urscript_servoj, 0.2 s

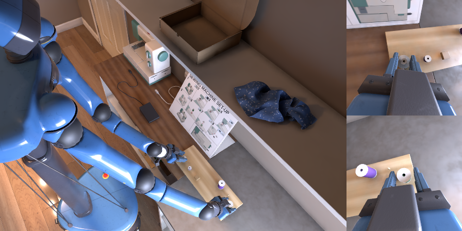R joints 38 38 28 49 -41 -76, 650 -524 815, 71 8 -70, 12 -99 1, 50. L joints -50 27 46 -42 -45 65, 551 -186 809, 70 -10 -71, -14 -99 0, 33. Torso joints 737. Base. Camera 221 -816 2168, 23 54 -81, 92 -39 0
servoj([0.6685, 0.6618, 0.4858, 0.8543, -0.7241, -1.3287]) # right
rq_move(120) # right
servoj([-0.8791, 0.4793, 0.7946, -0.7397, -0.7865, 1.1429]) # left
rq_move(165) # left
set_torso([0.737])
set_base([0.000, 0.000, 0.0000])

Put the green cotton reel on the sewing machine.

servoj([0.6703, 0.6676, 0.4741, 0.8594, -0.7217, -1.3360]) # right
servoj([-0.8789, 0.4793, 0.7959, -0.7385, -0.7875, 1.1411]) # left
set_base([0.000, 0.000, -0.0001])
